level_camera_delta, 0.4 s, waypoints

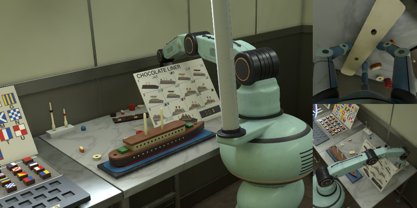R 28 586 1896, 0 100 0, -79 0 -62, 65, tips 0 -43 146, 34 20 146, -34 20 146. Base. Camera 1430, -2 30 95, 100 6 0

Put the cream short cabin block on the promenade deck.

R500503500500500500509t500497501i505503501m496503501
